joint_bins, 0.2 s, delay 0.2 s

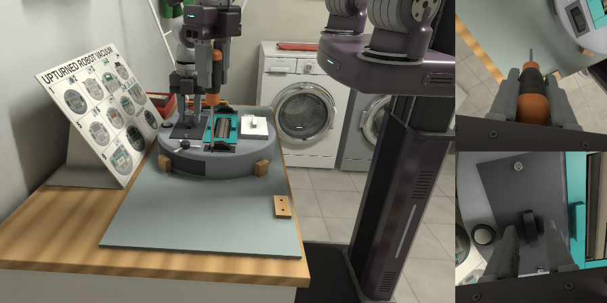R joints -30 60 20 52 0 48 -59, 514 77 108, 0 0 -100, -100 1 0, 32. L joints 20 15 26 92 -1 47 119, 432 326 284, 0 1 -100, -66 -75 -1, 30. Torso joints 793. Base. Camera 386 914 436, 2 -89 -46, -100 -4 3

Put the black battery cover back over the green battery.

145 100 143 157 128 112 111 87 103 140 124 115 128 134 176 56 128 128 128 128
